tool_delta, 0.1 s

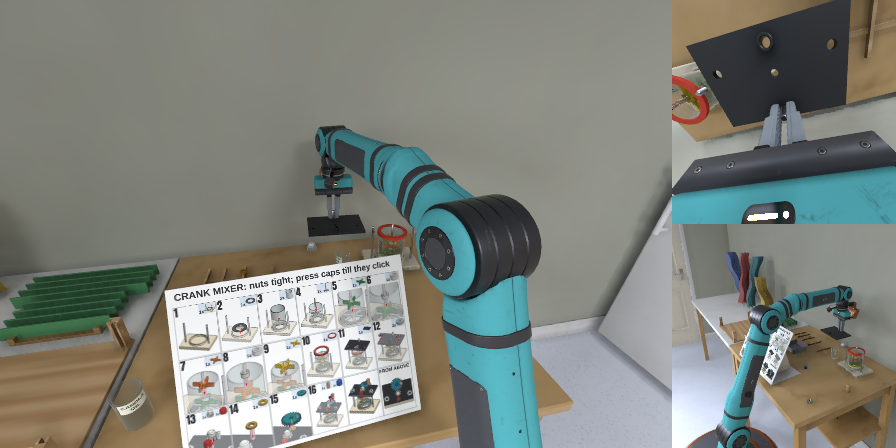R -11 414 852, 0 100 0, -99 0 -12, 9. Base. Camera 1393, 0 47 88, 100 1 0

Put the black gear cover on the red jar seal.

R492423480500500501491 B500500500
